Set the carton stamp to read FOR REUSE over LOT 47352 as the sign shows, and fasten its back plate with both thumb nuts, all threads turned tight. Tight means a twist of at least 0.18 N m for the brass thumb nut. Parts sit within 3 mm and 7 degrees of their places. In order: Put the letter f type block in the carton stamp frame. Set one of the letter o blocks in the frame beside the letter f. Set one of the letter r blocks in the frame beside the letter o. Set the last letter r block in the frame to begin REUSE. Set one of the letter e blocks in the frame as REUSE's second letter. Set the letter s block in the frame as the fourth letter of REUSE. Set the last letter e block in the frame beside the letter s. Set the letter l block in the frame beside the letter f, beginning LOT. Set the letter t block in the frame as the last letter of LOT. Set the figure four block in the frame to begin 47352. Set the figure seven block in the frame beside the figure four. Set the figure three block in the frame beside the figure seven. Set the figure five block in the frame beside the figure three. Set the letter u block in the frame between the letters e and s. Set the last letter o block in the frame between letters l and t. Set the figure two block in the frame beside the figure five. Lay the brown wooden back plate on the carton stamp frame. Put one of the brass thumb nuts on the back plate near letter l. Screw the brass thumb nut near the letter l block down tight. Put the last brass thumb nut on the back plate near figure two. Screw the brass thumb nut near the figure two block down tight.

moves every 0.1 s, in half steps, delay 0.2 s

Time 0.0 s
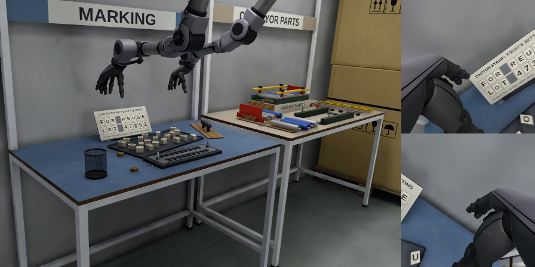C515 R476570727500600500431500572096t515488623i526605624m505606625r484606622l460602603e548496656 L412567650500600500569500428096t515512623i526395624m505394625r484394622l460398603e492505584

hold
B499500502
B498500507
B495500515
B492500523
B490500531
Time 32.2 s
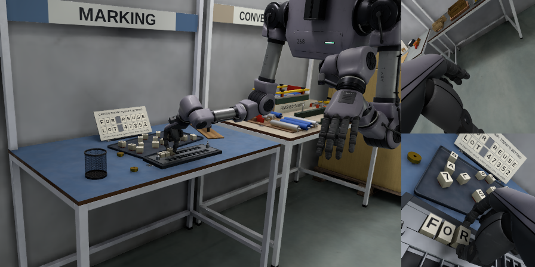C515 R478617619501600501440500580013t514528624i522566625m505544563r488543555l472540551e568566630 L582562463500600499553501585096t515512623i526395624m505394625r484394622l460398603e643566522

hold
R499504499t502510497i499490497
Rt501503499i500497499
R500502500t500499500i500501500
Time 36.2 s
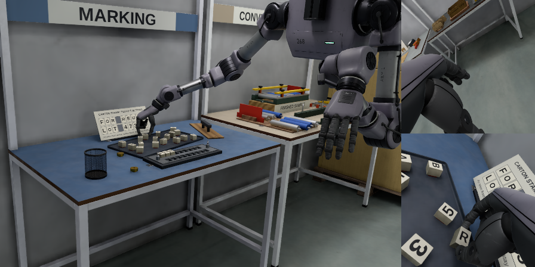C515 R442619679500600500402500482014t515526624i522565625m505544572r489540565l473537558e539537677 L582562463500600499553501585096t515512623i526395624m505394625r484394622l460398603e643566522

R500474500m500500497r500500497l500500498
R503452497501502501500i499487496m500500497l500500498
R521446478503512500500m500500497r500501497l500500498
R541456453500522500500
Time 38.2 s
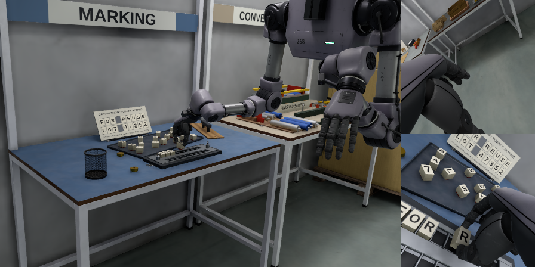C515 R487612628500600500435500576013t514527624i522566625m505545563r488543556l472539551e578564644 L582562463500600499553501585096t515512623i526395624m505394625r484394622l460398603e643566522

hold
R500506500500502500500t504513497l500501500
R500510500
R500512500500502500500
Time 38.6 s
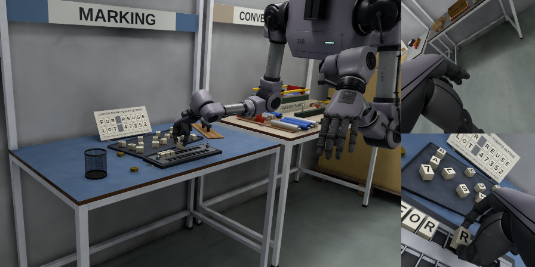C515 R487613628500600500436500576013t514527624i522566625m505545563r488543556l472539551e578564644 L582562463500600499553501585096t515512623i526395624m505394625r484394622l460398603e643566522

R500512500
R500512500
R500510500
R500510500
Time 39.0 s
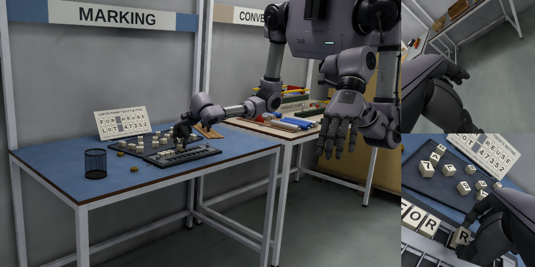C515 R487615628500600500437500577014t515527624i522566625m505545563r488543556l472540551e578564643 L582562463500600499553501585096t515512623i526395624m505394625r484394622l460398603e643566522

R500510500
R500508500
R500506500
R500506500
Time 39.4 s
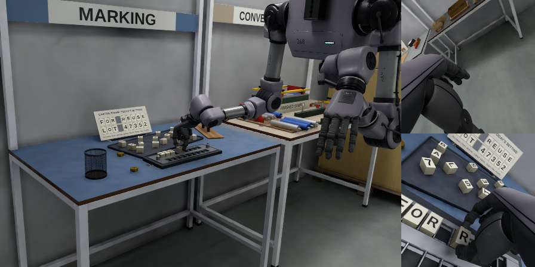C515 R487617628500600500437500577014t515527624i522566625m505545563r488543556l472540551e578565642 L582562463500600499553501585096t515512623i526395624m505394625r484394622l460398603e643566522

Rt501508498i499492498
R500504500t500501500i500499500
Rt500499500i500501500
hold
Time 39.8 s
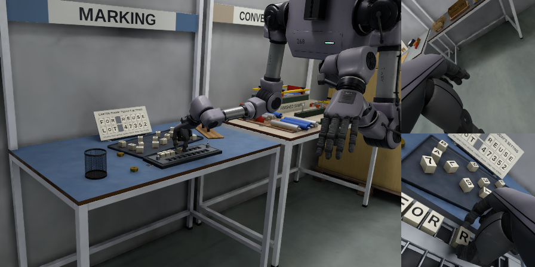C515 R487618628500600500437500577014t515527624i522566625m505545563r488543556l472540551e578565642 L582562463500600499553501585096t515512623i526395624m505394625r484394622l460398603e643566522

Rt501499500i500501500
hold
Rt500497500i500503500
hold
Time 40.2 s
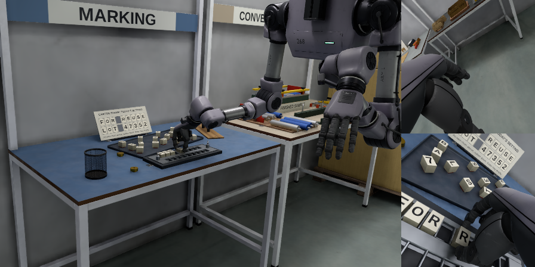C515 R487619628500600500437500577017t515525624i522568626m505545563r488543556l472540551e578565642 L582562463500600499553501585096t515512623i526395624m505394625r484394622l460398603e643566522

Rm500499502r500499502l500499502
R500492500m500499506r500499505l500499504
R500474500500502500500i500501500r500498506l501498505
R494456514500504500500m500500506r500498506l500499505
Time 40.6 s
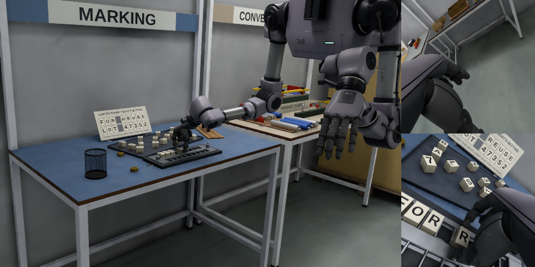C515 R487619628500600500437500577020t515522624i523570626m505544564r488542557l472539552e578565642 L582562463500600499553501585096t515512623i526395624m505394625r484394622l460398603e643566522

R477450546500510500500m500500506r500499505l500499504
R463458578500518500500
R456474596500524500500m500500503
R454490603501526499500l500500501
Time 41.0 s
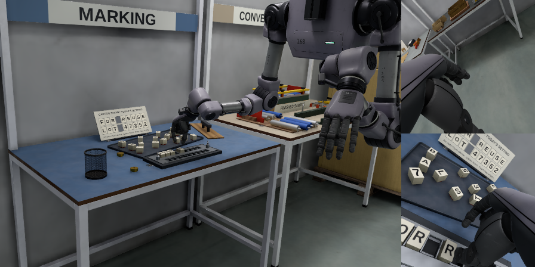C515 R484610634500600500441500581021t515522624i523571626m505544572r489540565l473538558e575563648 L582562463500600499553501585096t515512623i526395624m505394625r484394622l460398603e643566522

R454498603501528499500
R451498603500530500500
R451498603500530500500
R451498603501530501500
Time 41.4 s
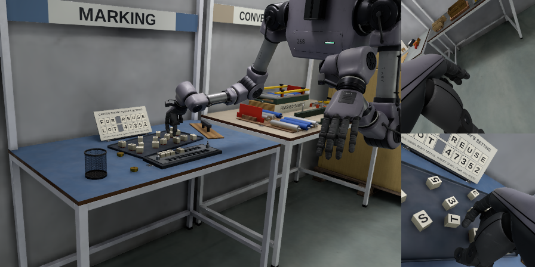C515 R474608656500600500458500591021t515522624i523571626m505544574r489540566l473538559e562555665 L582562463500600500553501585096t515512623i526395624m505394625r484394622l460398603e643566522

R452498604501530501500
R454504600500526500500
R457512595500522500500
R465520574501516501500
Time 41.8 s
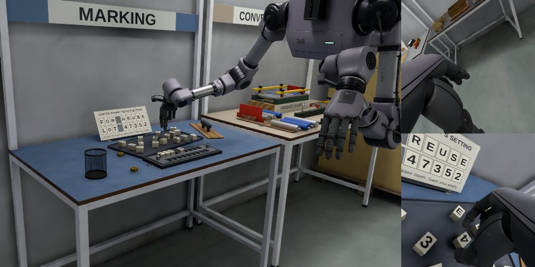C515 R464608678500600500479500598021t515522624i523571626m505544574r489540566l473538559e550546674 L582562463500600500553501585096t515512623i526395624m505394625r484394622l460398603e643566522

R480530543503510500500
R492532518
R500520503
R500506500
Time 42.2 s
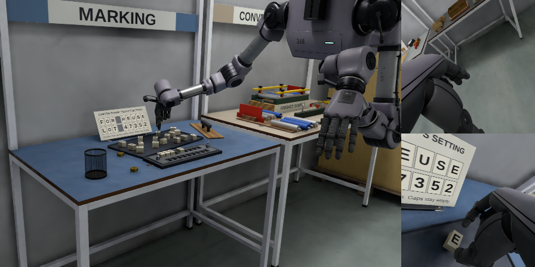C515 R457612692500600500490500600021t515522624i523571626m505544574r489540566l473538559e540543671 L582562463500600499553501585096t515512623i526395624m505394625r484394622l460398603e643566522

R500500500500500500500
hold
hold
R500508500
R499518501500502500500
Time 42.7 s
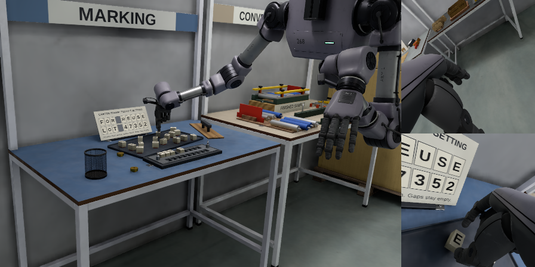C515 R457614692500600500490500600021t515522624i523571626m505544574r489540566l473538559e540544669 L582562463500600499553501585096t515512623i526395624m505394625r484394622l460398603e643566522

R500522500
R500518500t500502500i500498500
R501512501t500505500i499495500
R499506501
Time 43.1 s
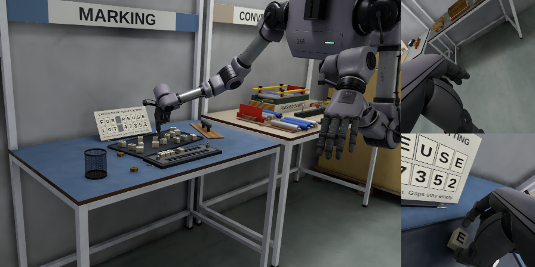C515 R457617692500600500491500600021t515522624i523571626m505544574r489540566l473538559e539545666 L582562463500600499553501585096t515512623i526395624m505394625r484394622l460398603e643566522

R500504500t500504500i499495500
R500504500t501503499i500496499
Rt501509498i499491497m500500497r500500498l500500498
Rt502514496i499487495r500500497
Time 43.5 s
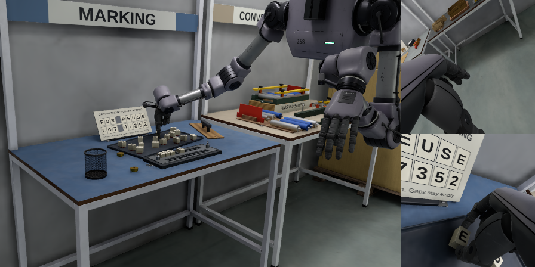C515 R457618693500600500491500600015t515526624i522567626m505544574r489540566l473538559e538546665 L582562463500600499553501585096t515512623i526395624m505394625r484394622l460398603e643566522

Ri499488496m500500497r500500497l500500497
Rt502514497i499488497m500500497r500500497
R500498500m500500497r500500497l500500498
R500480500i499487496m500500497r500500497l500500498
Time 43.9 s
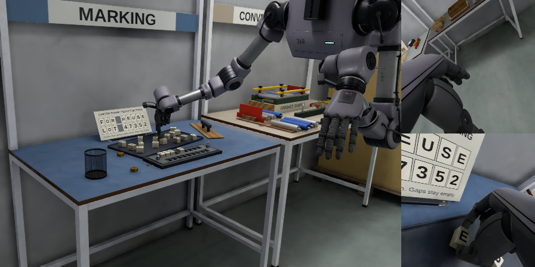C515 R457619693500600500491500600013t514527624i522566625m505544571r489540563l473538557e538546665 L582562463500600499553501585096t515512623i526395624m505394625r484394622l460398603e643566522

R502458496500498500500
R514444474500494500500m500500497r500501497l500501498
R532444446500488500500
R548464420500480500500m500500497r500501498l500501498
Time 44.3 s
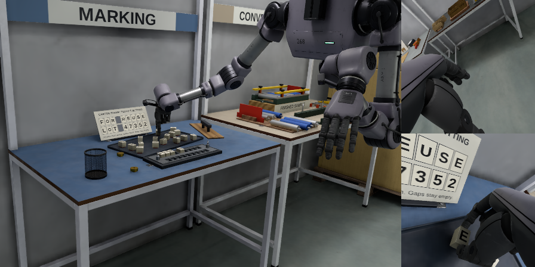C515 R457615692500600500491500600013t514527624i522566625m505544567r489540559l473538555e540544668 L582562463500600499553501585096t515512623i526395624m505394625r484394622l460398603e643566522

R557484406499474499500
R557496400499472499500t504513496m500501498r500501499l500501498
R557500400499470499500
R559502396499468499500
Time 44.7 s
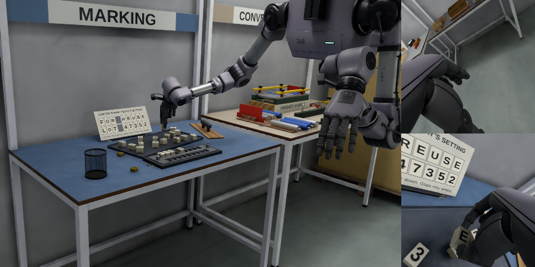C515 R466606677500600501477499597013t514527624i522566625m505544564r488541557l473539552e550544676 L582562463500600499553501585096t515512623i526395624m505394625r484394622l460398603e643566522

R557502400499468499500
R559502399499468499500
R557504400500472500500
R553510407499476501500
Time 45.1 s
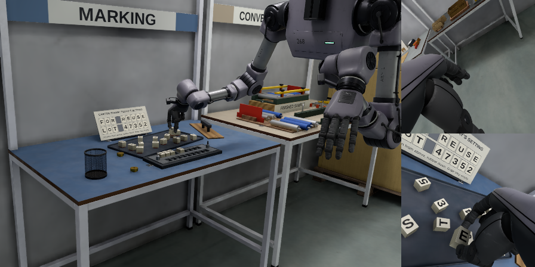C515 R479606656500600501456499590013t515527624i522566625m505545563r488542556l472540551e564553670 L582562463500600499553501585096t515512623i526395624m505394625r484394622l460398603e643566522

R547518418497480500500
R532528446499486499500
R516532474
R503520492500498500500
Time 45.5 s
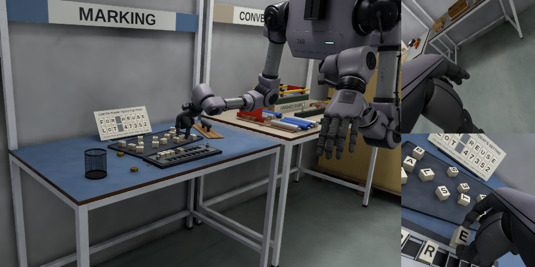C515 R490608636500600500440500580013t515527624i522566625m505545563r488542556l472540551e579562653 L582562463500600499553501585096t515512623i526395624m505394625r484394622l460398603e643566522

hold
hold
hold
R501502501
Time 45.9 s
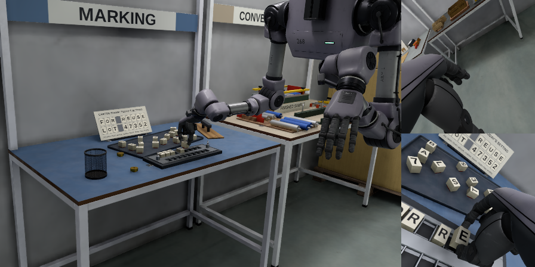C515 R492612633500600500437500578013t515527624i522566625m505545563r488542556l472540551e582563649 L582562463500600499553501585096t515512623i526395624m505394625r484394622l460398603e643566522

R501508501500498500500
R500512500500496500500
R500512500
R499510501
R499510501
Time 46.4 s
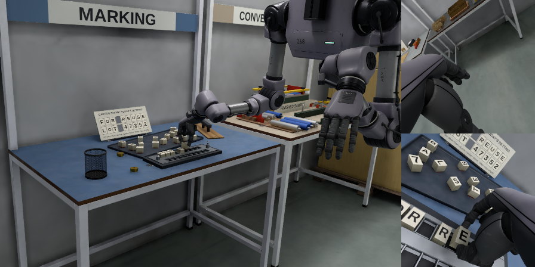C515 R492614633500600500436500577013t515527624i522566625m505545563r488542556l472540551e583563649 L582562463500600499553501585096t515512623i526395624m505394625r484394622l460398603e643566522

R500510500
R500512500
R500512500
R500508500
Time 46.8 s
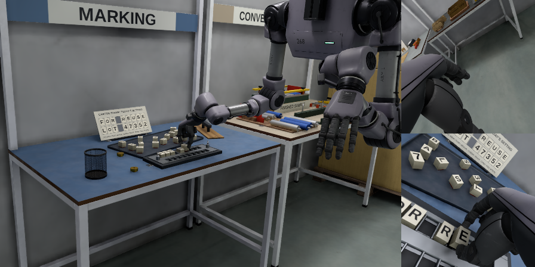C515 R492616633500600500436500577013t515527624i522566625m505545563r488542556l472540551e583563649 L582562463500600499553501585096t515512623i526395624m505394625r484394622l460398603e643566522

R500506500
hold
R500504500t501507499i499493499
R500504500t500501500i500499500
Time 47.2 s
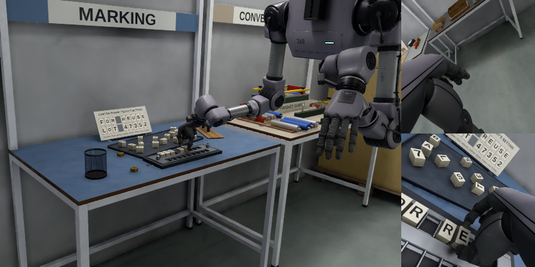C515 R492618633500600500436500577013t515527624i522566625m505545563r488542556l472540551e583563648 L582562463500600499553501585096t515512623i526395624m505394625r484394622l460398603e643566522

Rt500499500i500501500
hold
Rt500499500i500501500
hold
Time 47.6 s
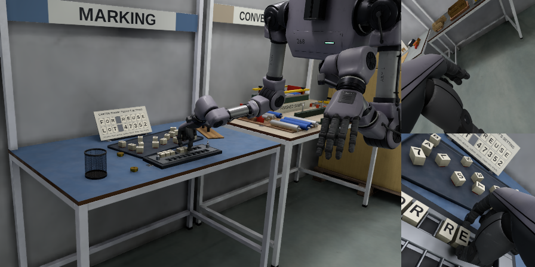C515 R492619633500600500436500577016t514525624i522567626m505545563r488542556l472540551e583563648 L582562463500600499553501585096t515512623i526395624m505394625r484394622l460398603e643566522

Rt500498500i500502500
hold
Rm500500502r500499501l500499501
R500488500500498500500t501499500i500501500m500499505r500499505l500499504
R499466501500494500500t501499500i500501500m500500506r500499505l500499504
R477452511500478500500i500501500m500500506r500499506l500499505
R440452529500452500500t500499500i500501500m500500505r500499505l500499504
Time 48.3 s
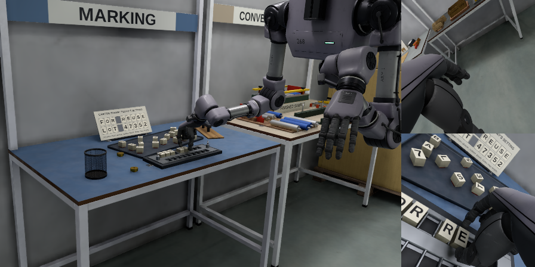C515 R492617633500600500435500576019t515523624i523570626m505544567r488541559l473539554e583563648 L582562463500600499553501585096t515512623i526395624m505394625r484394622l460398603e643566522

R408462545500428500500m500499504l500499504
R395478551500414500500m500499503r500500502
R396496547500412500500r500500501
R404512543499420501500
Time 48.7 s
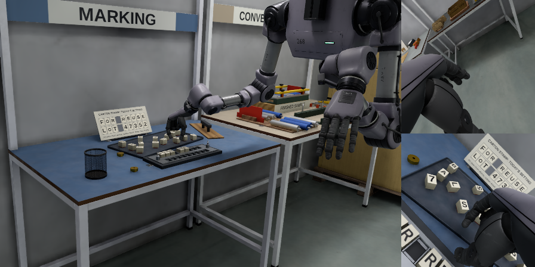C515 R478608640500600501411500545020t515522624i523571626m505544573r489540565l473537559e575557665 L582562463500600500553501585096t515512623i526395624m505394625r484394622l460398603e643566522

R419522537499436501500
R450528525499462501500
R478528512499482501500
R494516503
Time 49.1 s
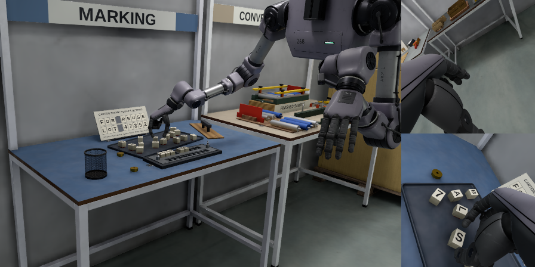C515 R460611648501600501400501494020t515522624i523571626m505543574r489540566l473537560e558543681 L582562463500600500553501585096t515512623i526395624m505394625r484394622l460398603e643566522

hold
hold
hold
R499510499500498500500
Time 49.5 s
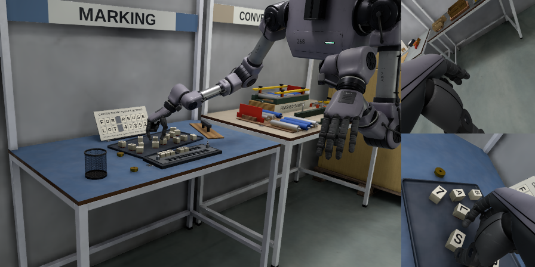C515 R458614649500600500401500490020t515522624i523571626m505543574r489540566l473537560e556544679 L582562463500600499553501585096t515512623i526395624m505394625r484394622l460398603e643566522

R496518501
R496520501
R499520501t500501500i500498500
R500514500t500504500i499495500
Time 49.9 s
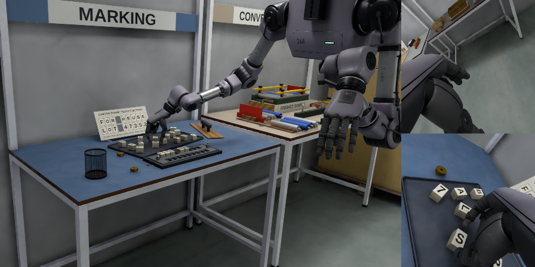C515 R458616649500600500401500489020t515522624i523571626m505543574r489540566l473537560e556545678 L582562463500600499553501585096t515512623i526395624m505394625r484394622l460398603e643566522

hold
R500502500t500504500i500495500
R500504500t501500500i500498500
Rt501505499i500494498m500500499r500500499l500500499
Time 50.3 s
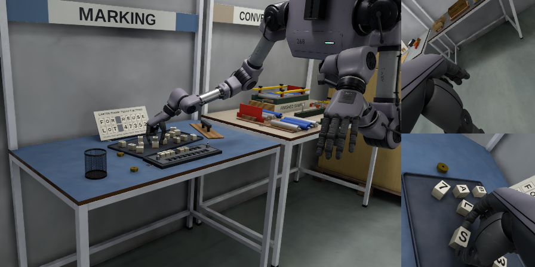C515 R458618649500600500401500489016t515525624i522567626m505543574r489540566l473537560e556547676 L582562463500600499553501585096t515512623i526395624m505394625r484394622l460398603e643566522

Rt501511497i499489496m500500497r500500497l500500497
Rt501514497i499487496
Rm500500497r500500497l500500497
R499496501t502513497m500500497r500500497l500500498
